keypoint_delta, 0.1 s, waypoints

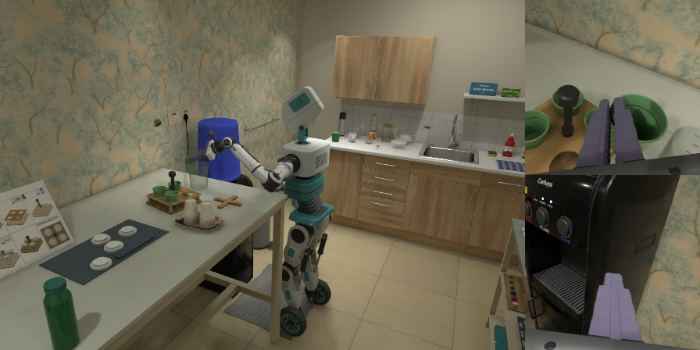R 67 1143 2756, -95 28 -13, -13 0 99, 0. L -390 622 1934, -88 45 18, 3 -32 95, 6. Base. Camera 1920, 1 34 94, 100 -2 0

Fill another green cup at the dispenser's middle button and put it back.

R499500500501500495500500504 L515469562512500527506496540
